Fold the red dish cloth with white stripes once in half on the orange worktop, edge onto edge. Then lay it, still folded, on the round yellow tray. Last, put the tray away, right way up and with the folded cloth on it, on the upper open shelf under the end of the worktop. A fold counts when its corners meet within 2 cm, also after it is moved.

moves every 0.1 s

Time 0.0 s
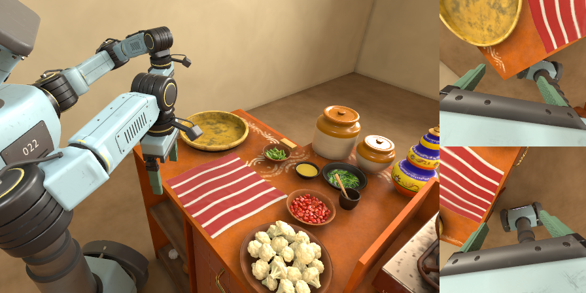C536 R467616382500600499484499401110e434573316 L451619483501600500484500401110e396592527

hold
R500497500 L500497500
R500492500e500492500 L500492500e500492500
R500487500e500486500 L500487500e499486500
R500488500e500487500 L500489500e499487500
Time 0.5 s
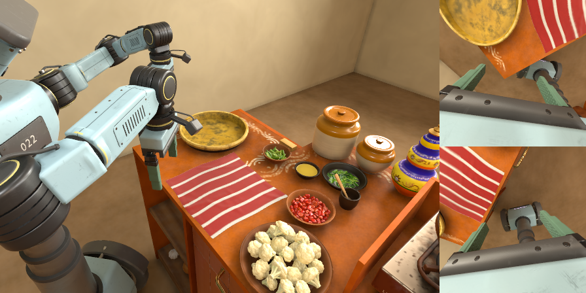C536 R467612382500600499484499401110e434570316 L451615483501600500484500401110e397589527

L500495500
hold
hold
hold
hold
R495499491 L503505503500501500487
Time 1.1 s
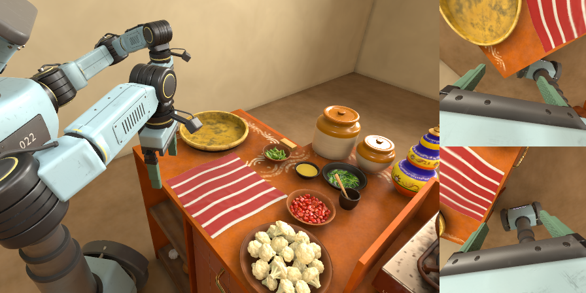C536 R466611381500600499484499401110e434569316 L451615483501600500484500401110e397587527

R490500480 L505510506500503500463
R484500467 L508515508500505500500
R480500459 L511520511500506500460
R478500455 L514526514500508500461
R478500454 L516530517500509500460
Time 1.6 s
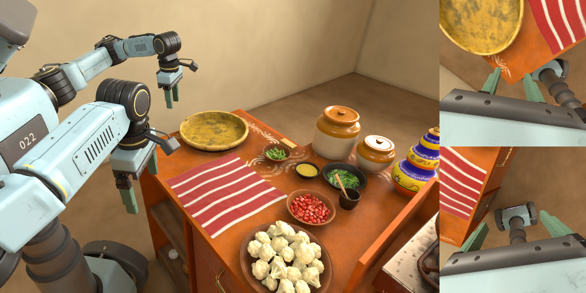C536 R457611361501600500484500401110e427570296 L457626490500600500472500404041e395589528

R478500454 L517532518501509499465
R477500454e472503458 L517533518502510497466
R477500453e469503460 L516534517503510496500
R477500453e466505462 L515534516504509495500
R478500454 L515532515504508494500
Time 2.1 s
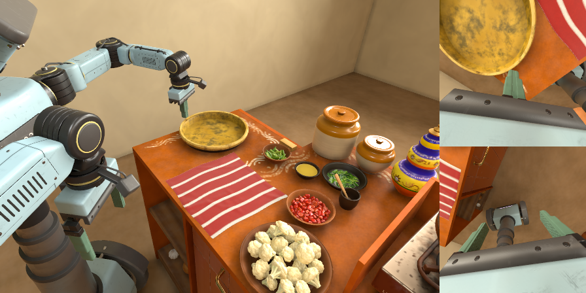C536 R444611335501600500484500401110e411572273 L467645499506600504456507411000e395590528

R478499454 L514531514505507493500
R478499455 L511527512505506493500
R479500458 L510523510504505494500
R484500467 L508517508503504496500
R489500477 L505512505502503497500
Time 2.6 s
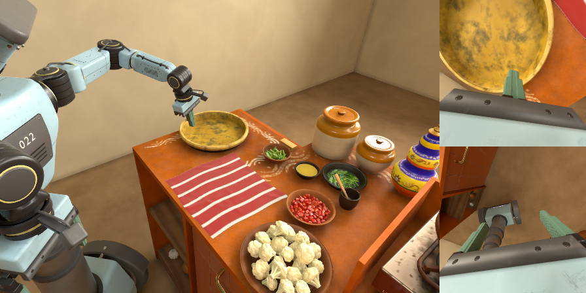C536 R434611315501600500484500401110e390578258 L472657504516598510449517416000e395591528

R495500488 L502506503
hold
L500500500
R500500501
L500502499
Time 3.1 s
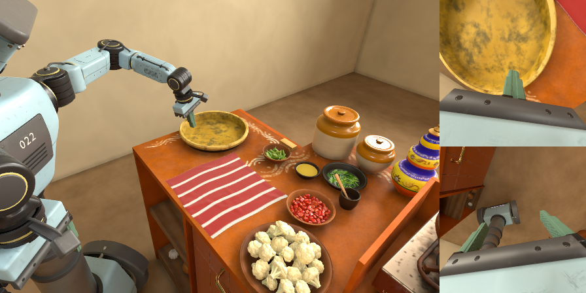C536 R433611312500600499484499401110e387578257 L472658505518598511448519417000e394592528

L501510499
L501520499499500500500
L501527499
L500528498499501499500
L494521495
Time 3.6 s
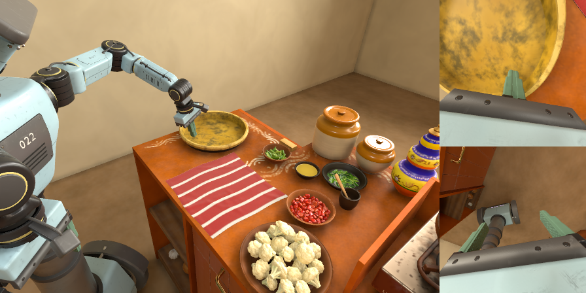C536 R433611312500600499484499401110e387578257 L473670504518598509447518417000e397593527

L488511494
L484504493
L483501491
L478500489
L471500486
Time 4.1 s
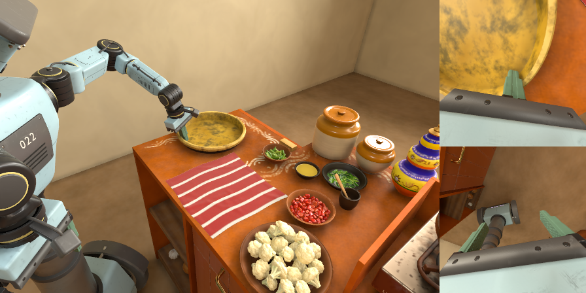C536 R433611312500600499484499401110e387578257 L463672499519598509447518417000e392592528

L464500483
L462500481e476501502
Re499498500 L467500484
R500500500 L475500488
L486501493
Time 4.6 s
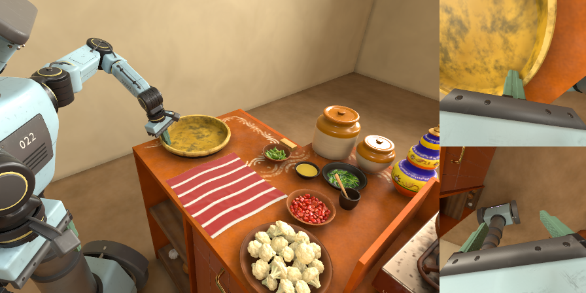C536 R433611312500600499484499401110e387578257 L447672491520598509447518417000e381592530

hold
hold
hold
L501491501
L503480501500500501510
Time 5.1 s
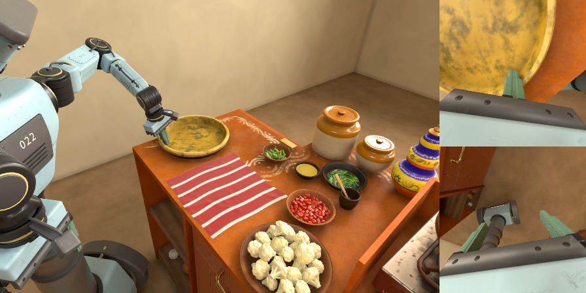C536 R433611312500600499484499401110e387578257 L446669491519598509447517417000e380591530

L508472501500500501506e497503499
L517470500499501502511
L535478497498505505500
L551488494497509508516
L559493492497510509500
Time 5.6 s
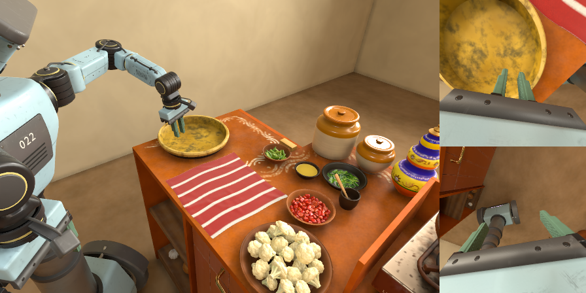C536 R433611312500600499484499401110e387578257 L460658490512599505440511421022e392592528

L560495491497510508506
L559498491497510506500
L558501492498510505500e556498472
L556506493499510503500e552499468
L555509493500510501500e547501465
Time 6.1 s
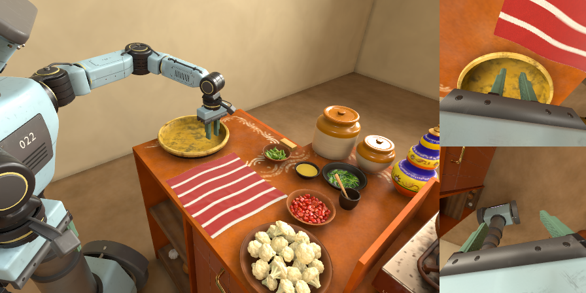C536 R433611312500600499484499401110e387578257 L496658485499600499424499435028e424591514

L551511494500509500500
L546512495500508499503
L535511496501506499500
L524508498501504499500
L512504500
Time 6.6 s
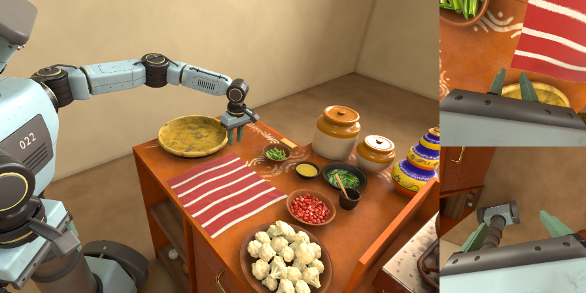C536 R433611312500600499484499401110e387578257 L515662482499600499417499444031e442595496

hold
hold
hold
L502509499500500501500
L503518498
